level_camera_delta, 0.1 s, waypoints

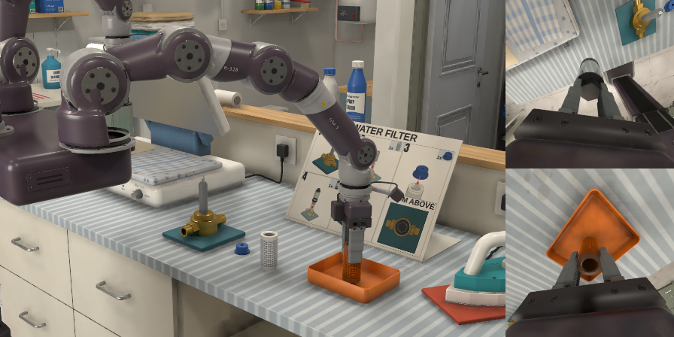R 212 570 1356, 0 100 0, 14 0 -99, 38. L -337 306 1746, 0 100 0, 23 0 -97, 32. Base. Camera 641, 0 27 96, 100 0 0

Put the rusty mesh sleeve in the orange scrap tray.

R500508500500500500490 L500499500500501501468 B500500500
